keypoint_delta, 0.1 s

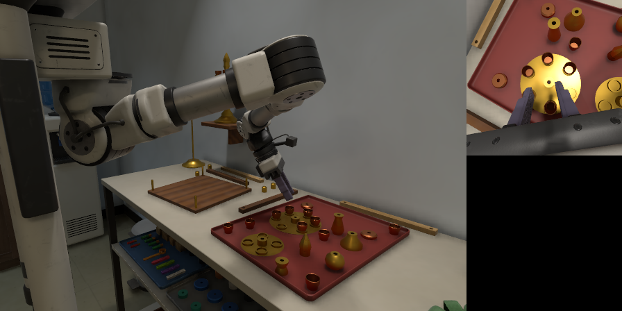R 157 296 797, 49 86 -13, -25 0 -97, 37. Base. Camera 387, 0 22 97, 100 1 0

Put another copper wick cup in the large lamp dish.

R558490483500499500500499500
